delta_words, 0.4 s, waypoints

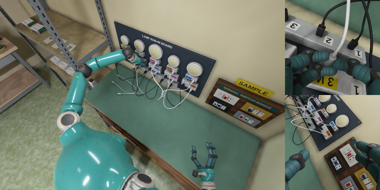R 240 765 178, 2 -7 100, 52 -85 -7, 79, tips 0 -48 146, 12 47 147, -12 48 147. L -74 823 836, 29 87 40, -94 16 31, 0, tips 0 9 130, 12 -12 131, -12 0 128. Base. Camera 1024, -6 83 55, 100 7 0

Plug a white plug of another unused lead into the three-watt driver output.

R right 0 open 1t500500500i500500500m500500500 L right 4 up 4 away 6 tipaway 5 tipright 3t500488491i500514492m500506496 B500500500
